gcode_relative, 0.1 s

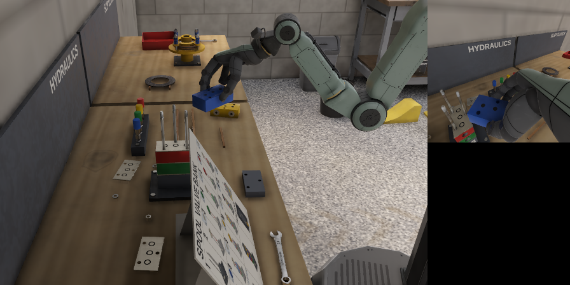R 655 134 263, 30 48 -82, 85 -52 1, 49, tips 20 22 149, 30 90 150, 7 90 150, -13 52 67. Base. Camera 392 1202 733, 21 -84 -50, -97 -24 1

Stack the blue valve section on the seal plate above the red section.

G91 G1 X11.5 Y17.3 Z12.2 A0.1 B0.2 C-5.4 S34.5
